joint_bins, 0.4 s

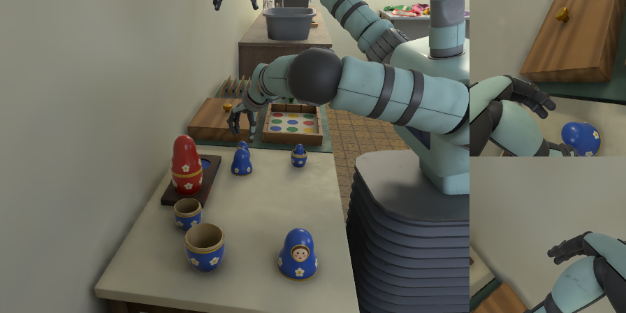R joints 138 77 -79 94 -119 111 -168, 534 -225 404, 0 0 -100, 100 0 0, 81, tips 13 -10 103, 18 89 104, 3 90 105. L joints 118 25 -95 90 87 -52 72, 518 -145 77, 0 0 -100, -71 71 0, 44, tips 13 -11 104, 20 -67 105, 5 -68 105. Torso joints 151. Base. Camera 531 755 508, 1 -87 -49, -100 -1 -1

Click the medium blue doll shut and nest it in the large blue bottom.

128 128 128 128 128 128 128 255 128 128 128 128 128 128 128 128 128 127 127 128 126 128 129 127 142 128 128 128 128 128 128 128 128 128 128 128 128 128
